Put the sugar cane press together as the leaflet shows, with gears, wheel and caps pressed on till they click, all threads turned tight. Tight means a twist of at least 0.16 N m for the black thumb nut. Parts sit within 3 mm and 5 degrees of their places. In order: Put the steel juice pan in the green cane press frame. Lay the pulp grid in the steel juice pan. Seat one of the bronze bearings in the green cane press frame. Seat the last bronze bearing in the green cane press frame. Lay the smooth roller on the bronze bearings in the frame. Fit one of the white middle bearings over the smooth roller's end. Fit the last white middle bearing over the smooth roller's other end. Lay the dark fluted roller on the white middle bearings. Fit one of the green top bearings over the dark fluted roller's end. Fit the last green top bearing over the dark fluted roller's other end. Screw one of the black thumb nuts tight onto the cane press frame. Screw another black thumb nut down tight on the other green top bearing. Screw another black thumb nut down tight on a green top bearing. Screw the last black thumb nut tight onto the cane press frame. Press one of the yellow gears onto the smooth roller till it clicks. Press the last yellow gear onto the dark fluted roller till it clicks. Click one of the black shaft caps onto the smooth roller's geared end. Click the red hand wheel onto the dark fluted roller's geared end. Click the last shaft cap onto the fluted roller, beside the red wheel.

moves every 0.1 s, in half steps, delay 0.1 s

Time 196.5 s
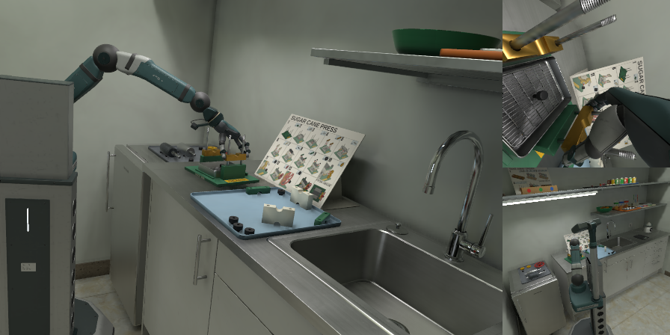C515 R495592633533585459578500562086t516496624i522597625m505598625e374516628

R499520502
hold
hold
R498498499
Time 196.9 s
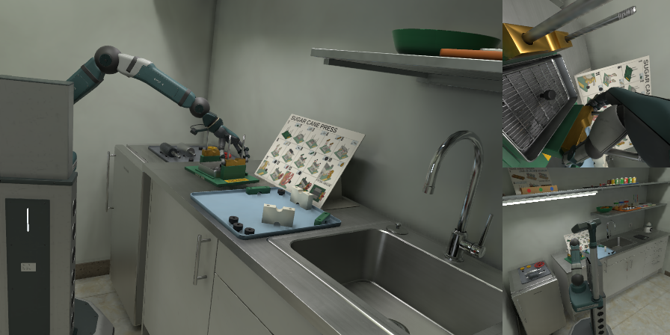C515 R495596633533585459578500562086t516496624i522597625m505598625e375517628

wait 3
R500500500t500523501i498484501m500491500
Rt500501500i500500501m500499500
Rt500498500i500502500m500502500
Rt500496500i500503500m500504500
Rt500493499i500505499m500508500
Rt500493498i500506498
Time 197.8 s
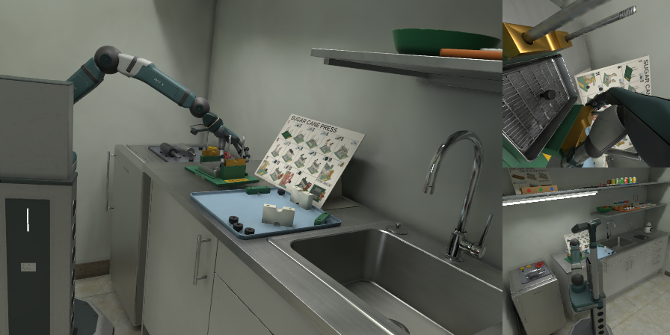C515 R495596633533585459578500562094t515492624i522602625m504601625e375517628

Rt500496499i499505498
Rt500499500i499501500m500501500
hold
hold
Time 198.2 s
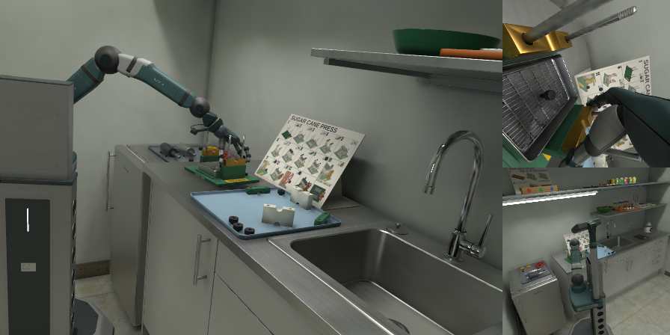C515 R495596633533585459578500562096t515487623i521606624m504607625e375517628

hold
hold
Ri500499500
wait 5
R491492511
R476476530502496501500
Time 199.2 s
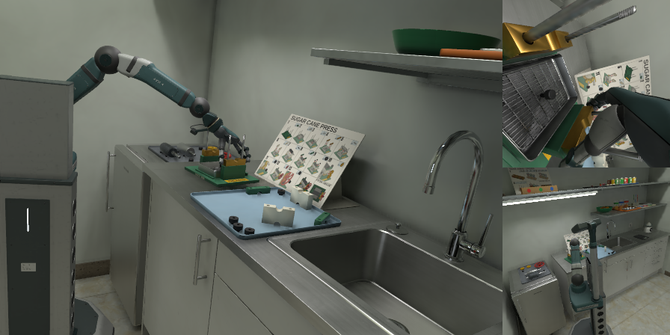C515 R495596633533585459578500562096t516487623i521605624m504607625e375517628

R469452547506498502500
R473432553512502504500
R482418555518508507500
R490406554521514509500
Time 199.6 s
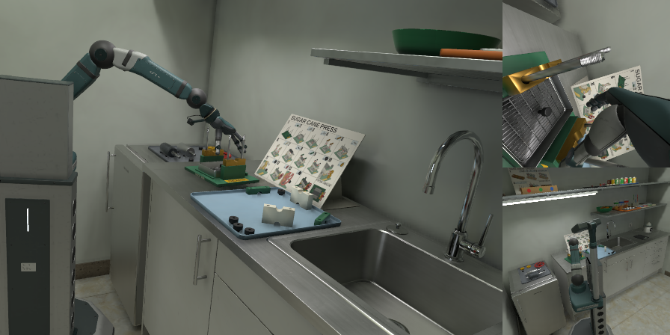C515 R489587642532587463578498563096t516487623i521605624m504606625e369512630

R492408555524518512500
R492420558526520513500
R491444559527522514500
R489472561527522514500
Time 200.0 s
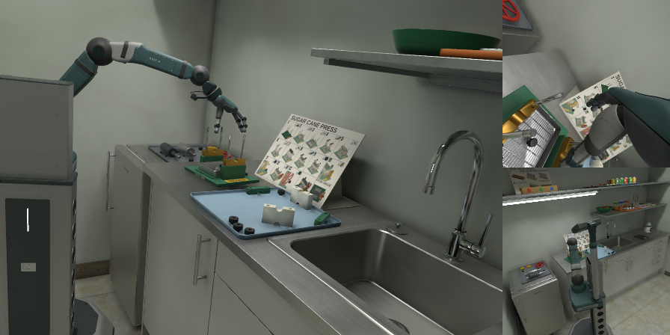C515 R487568654521595476585495552096t516487623i521605624m504606625e366511633

R489502561524522515500
R488524560524522515500
R486538556523522513500
R487542548520520511500
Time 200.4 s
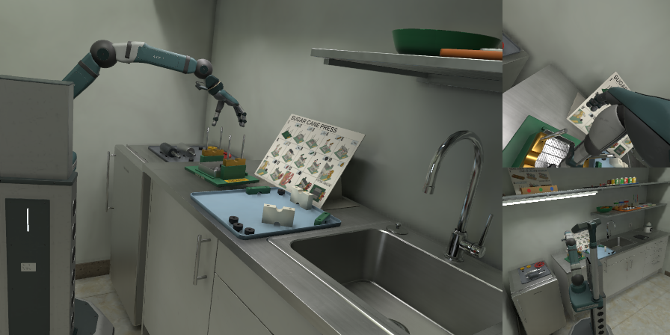C515 R484567667507599491593496536096t516487623i521605624m504606625e369513636

R490540538515516510500
R492532529509510508500
R493520518506506505500
R497508507
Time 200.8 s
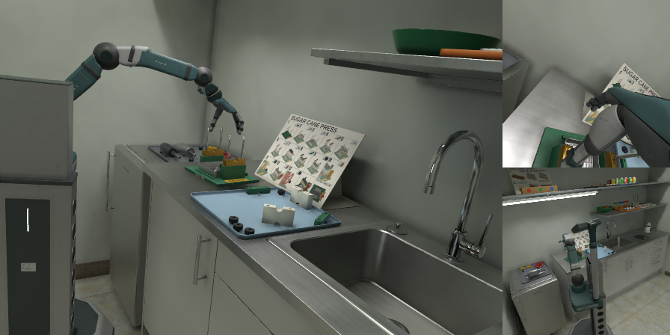C515 R482576675500600502597500525096t516487623i521605624m504606625e370514639

hold
hold
hold
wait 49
B503500502
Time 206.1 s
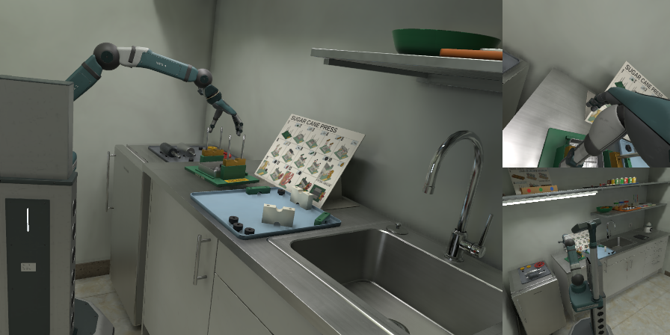C515 R481577676499600504597500523096t516487623i521605624m504606625e370515639

B512500509
B525500518
R498500506 B538501527
R498500506 B548502535
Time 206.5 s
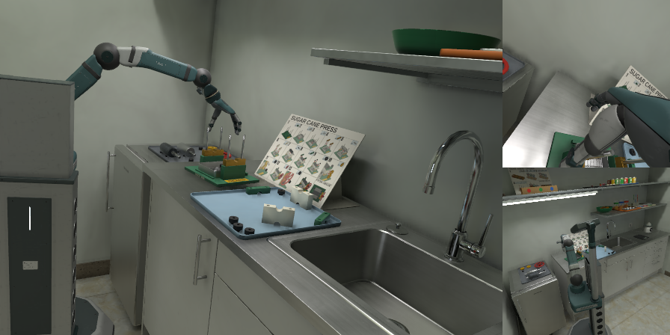C515 R478577685499600504597500526096t516487623i521605624m504606625e368515645

B556502540
B562502543
R499500501 B565503545
B564503546
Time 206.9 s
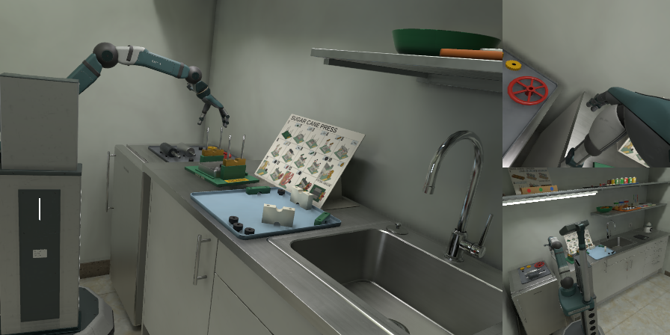C515 R462577725498600504593500536096t516487623i521605624m504606625e357515673

B560502542
B554502536
B545502532
B534501524
